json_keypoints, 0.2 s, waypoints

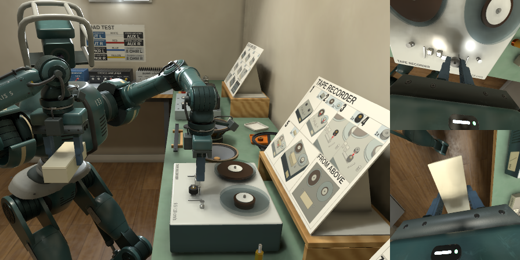R 322 -214 230, 0 0 -100, 82 57 0, 51. L 547 25 153, 0 0 -100, 58 -82 0, 21. Base. Camera 936 -611 561, -51 79 -35, 84 54 1
{"right": {"points": [321.5, -214.3, 349.8, 292.3, -234.3, 229.8, 351.1, -193.9, 229.9]}, "left": {"points": [547.9, 25.1, 272.9, 559.3, 8.0, 152.9, 535.6, 41.6, 152.9]}, "base": [0.0, 0.0, 0.000]}

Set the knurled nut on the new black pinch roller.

{"right": {"points": [321.4, -214.2, 350.1, 296.4, -231.4, 230.0, 347.0, -196.6, 230.2]}, "left": {"points": [542.1, 11.3, 272.3, 547.8, 2.4, 152.4, 536.2, 18.8, 152.3]}}
